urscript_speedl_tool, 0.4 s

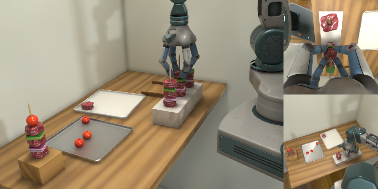R 112 358 1007, 0 100 0, -32 0 95, 38, tips 0 -30 157, 29 0 158, 0 27 157, -29 0 158. Base. Camera 507, -2 40 92, 100 5 0

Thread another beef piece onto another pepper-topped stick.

speedl(in_tool([0.001, 0.001, -0.142, 0.00, 0.00, 0.00]), a=5)
rq_move(185)
set_thumb([0.000, -0.007, 0.001])
set_index([0.007, 0.000, 0.001])
set_middle([0.000, 0.012, 0.001])
set_ring([-0.012, 0.000, 0.001])
set_base([0.000, 0.000, 0.000])
